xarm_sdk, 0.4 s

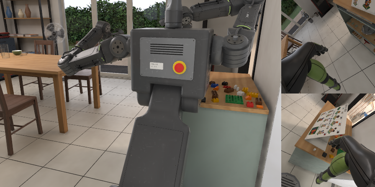R 294 15 1082, 0 0 -100, 100 0 0, 96, tips 15 -12 123, 21 106 124, 4 106 125, -13 107 122, -28 104 102. L 387 445 1027, 0 0 -100, -100 0 0, 96, tips 15 12 123, 21 -106 124, 4 -106 125, -13 -107 122, -28 -104 102. Base. Camera -851 -215 1265, 88 35 -31, 37 -93 0
right.set_servo_cartesian([294.2, 14.8, 1082.4, -179.9, 0.0, 90.0])
right.set_gripper_position(850)
right.move_thumb(14.9, -12.0, 123.1)
right.move_index(21.1, 105.6, 124.2)
right.move_middle(3.9, 106.3, 125.3)
right.move_ring(-12.6, 106.7, 121.6)
right.move_little(-28.2, 104.3, 102.2)
left.set_servo_cartesian([387.3, 445.3, 1026.9, 179.9, -0.1, -90.0])
left.set_gripper_position(850)
left.move_thumb(15.0, 12.0, 123.1)
left.move_index(21.1, -105.6, 124.2)
left.move_middle(4.0, -106.2, 125.3)
left.move_ring(-12.6, -106.9, 121.5)
left.move_little(-28.2, -104.4, 102.2)
base.move(0.0, 0.0, 0.0)

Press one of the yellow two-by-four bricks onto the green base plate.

right.set_servo_cartesian([295.6, 15.4, 1082.1, -179.9, 0.1, 90.0])
left.set_servo_cartesian([388.8, 445.8, 1026.5, 179.9, -0.2, -90.0])
base.move(74.2, 78.6, 2.0)
